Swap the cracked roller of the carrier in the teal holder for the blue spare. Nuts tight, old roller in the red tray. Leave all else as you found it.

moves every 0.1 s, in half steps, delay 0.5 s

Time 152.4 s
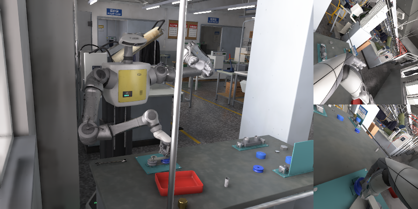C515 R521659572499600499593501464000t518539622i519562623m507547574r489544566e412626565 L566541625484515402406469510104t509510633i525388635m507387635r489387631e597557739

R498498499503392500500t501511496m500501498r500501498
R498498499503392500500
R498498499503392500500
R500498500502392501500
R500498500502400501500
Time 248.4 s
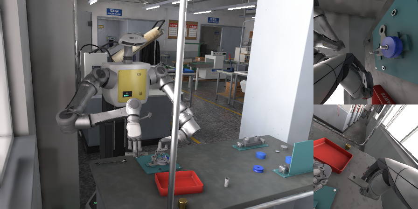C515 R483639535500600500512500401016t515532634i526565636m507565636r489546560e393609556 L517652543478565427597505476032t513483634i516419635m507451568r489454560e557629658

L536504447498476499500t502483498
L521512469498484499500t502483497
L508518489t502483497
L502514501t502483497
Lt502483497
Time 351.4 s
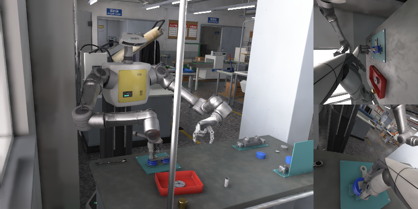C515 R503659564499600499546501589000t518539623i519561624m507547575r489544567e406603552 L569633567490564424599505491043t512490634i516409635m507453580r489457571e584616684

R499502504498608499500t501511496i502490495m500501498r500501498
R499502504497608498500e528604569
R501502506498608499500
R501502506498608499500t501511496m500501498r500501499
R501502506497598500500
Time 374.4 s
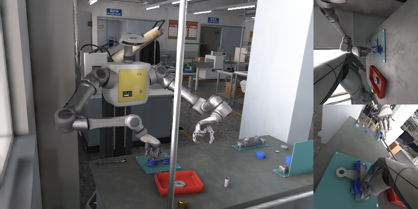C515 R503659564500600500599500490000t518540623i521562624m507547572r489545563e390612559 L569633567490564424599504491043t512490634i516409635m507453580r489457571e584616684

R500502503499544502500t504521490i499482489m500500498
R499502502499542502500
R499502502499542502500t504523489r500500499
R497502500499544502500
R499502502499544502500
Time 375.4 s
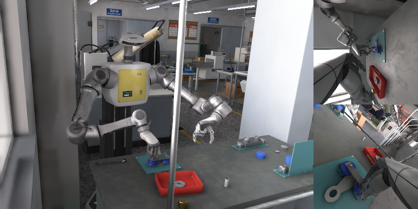C515 R503659564500600501567500426000t518539623i519561624m507548568r489546561e400631570 L569634567490564424599504491043t512490634i516409635m507453580r489457571e584616684

R499502502499532502500
R499502502499528502500
R499502502499524502500
R497502500500520500500
R497502500500514500500
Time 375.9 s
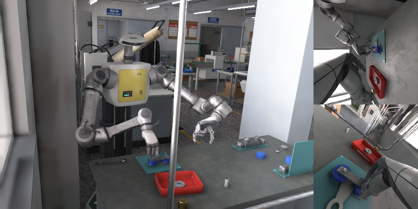C515 R503659564500600501533500406000t518539623i519561624m507548568r489546561e412638576 L569634567490564424599504491043t512490634i516409635m507453580r489457571e584616684

R496502502500508500500
hold
hold
R497498500500500500500
hold
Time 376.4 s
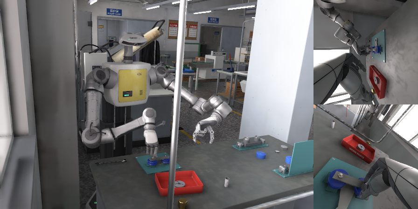C515 R503659564500600500514500401001t517538623i519561624m507548568r489546561e417640579 L569634567490564424599504491043t512490634i516409635m507453580r489457571e584616684

Rt505525487i504482489m500500499
hold
Rt503516493i502488494
R497500500t500503499i500498499m500500501
R497502500500502500500t500499500i500501500
hold
Rt500498500i500502500
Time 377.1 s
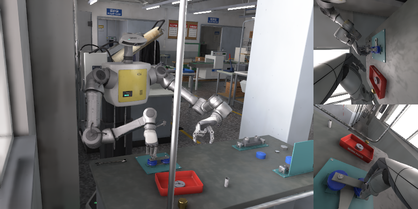C515 R503659564500600500512500401001t517538623i519561624m507548568r489546561e418640580 L569634567490564424599504491043t512490634i516409635m507453580r489457571e584616684

hold
Rt499495500i499504500
Rt499494499i499507500m500499505r500498504
Rt499492499i499509500m500498508r500498507
Rt499492499i499510499m500499508r500498507
R499498502t499492500i499509500m500500506r500499506
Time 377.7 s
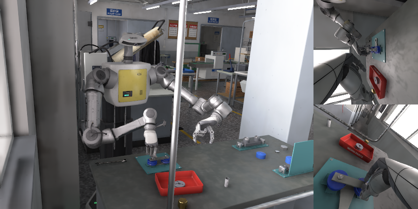C515 R503660564500600500511500401003t517536623i519563624m507548569r489546561e418641580 L569634567490564424599504491043t512490634i516409635m507453580r489457571e584616684

Rt499495500i499506500
Rm500500502r500500502
Rr500500501
hold
Rm500500501
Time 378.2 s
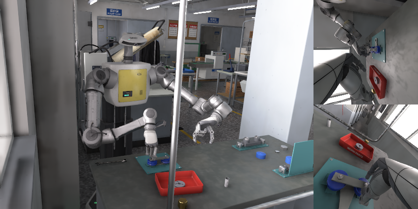C515 R503660564500600500511500401018t516526622i517574623m507547577r489544568e418641580 L569634567490564424599504491043t512490634i516409635m507453580r489457571e584616684

hold
R499496502
R502490504e502476474
R506480505498498499500e499420416
R496470499500500500500e497386392
R489454494500500503500e502404418
R494442495501488506500e504406435
R500446493498464513500e498392433
R501458486496446522500e491398443
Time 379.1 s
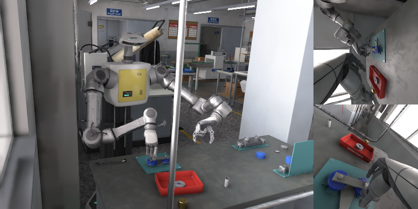C515 R504658565500600500511500401024t515523622i517579624m507547580r489543571e418634573 L569633567490564424599504491043t512490634i516409635m507453580r489457571e584616684

R501472483493436525500e480422460
R499482484490434523500e476438472
R498486486487432520500e473444477
R498488486484432518500e469450481
R497488488482432517500e464464488
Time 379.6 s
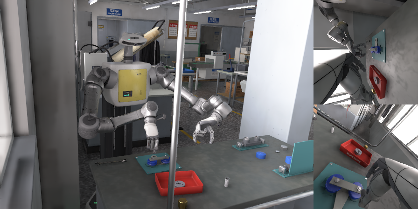C515 R503648563496600498522499402024t515523622i517579624m507547580r489543571e418612557 L569633567490564424599504491043t512490634i516409635m507453580r489457571e584616684

R495488486479434514500
R495488486477434510500
R495488486477434507500
R492488487476432505500
R492488484476432502500
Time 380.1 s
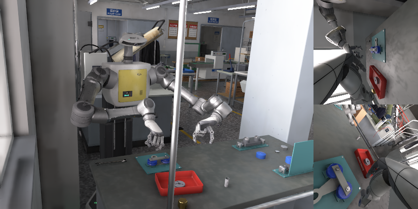C515 R503643558481595477577500436024t515523622i517579624m507547580r489543571e410594548 L569633567490564424599504491043t512490634i516409635m507453580r489457571e584616684

R489490484476434499500
R489490484477438497500e435464506
R491492486481446495500e447468507
R494494488486460495500e462476507
R495498494491474496500
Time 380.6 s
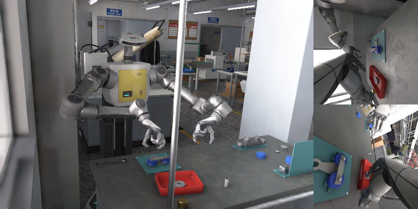C515 R503640553496586449600500492024t515523622i517579624m507547580r489543571e396585547 L569634567490564424599505491043t512490634i516409635m507453580r489457571e584616684

R498498499495484496500
R500498500
hold
hold
R499498502
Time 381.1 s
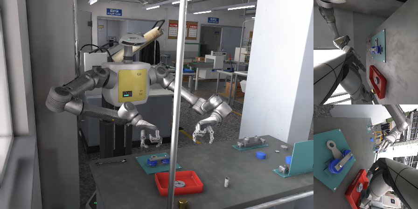C515 R502637548524575439593500537024t515523622i517579624m507547580r489543571e384578549 L569633567490564424599504491043t512490634i516409635m507453580r489457571e584616684

hold
hold
hold
hold
hold
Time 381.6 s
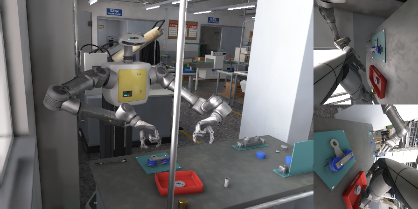C515 R502637548528574439591500542024t515523622i517579624m507547580r489543571e383577549 L569634567490564424599504491043t512490634i516409635m507453580r489457571e584616684

hold
hold
hold
hold
hold
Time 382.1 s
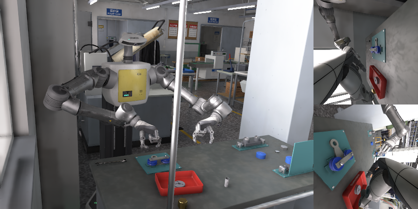C515 R502637548528574439591500542024t515523622i517579624m507547580r489543571e383577549 L569634567490564424599504491043t512490634i516409635m507453580r489457571e584616684

done
